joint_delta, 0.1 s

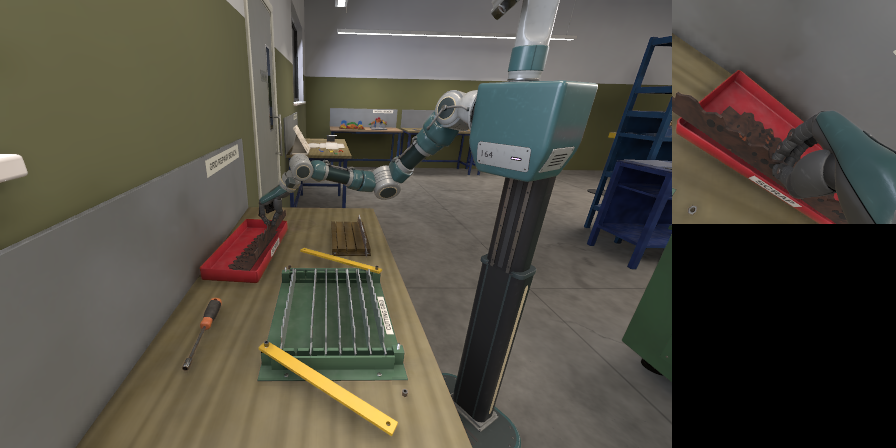R joints 9 39 13 89 22 -72 23, 521 -505 147, 0 0 -100, 83 -55 0, 0, tips 16 43 123, 23 55 125, 6 54 123, -10 43 56, -22 42 51. Torso joints 879. Base. Camera 857 453 553, -49 -79 -38, -85 52 2

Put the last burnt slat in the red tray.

R509531523414539551446500t506543469i496475487m498479486r500500500l501499501 B500500500
